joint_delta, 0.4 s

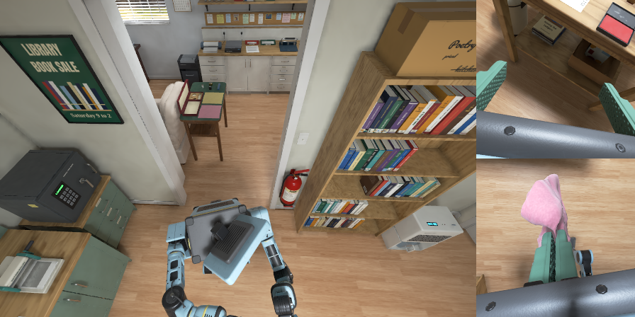R joints 150 4 -89 64 -75 106 -119, 563 -14 231, 7 -11 -99, 0 -99 11, 3. L joints 92 12 -17 106 10 -111 22, 661 234 187, 75 8 -66, 11 -99 -1, 108. Torso joints 281. Base. Camera 531 33 1430, -63 13 -77, 23 97 -2

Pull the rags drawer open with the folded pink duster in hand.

R500500500500500500500497 B518493373
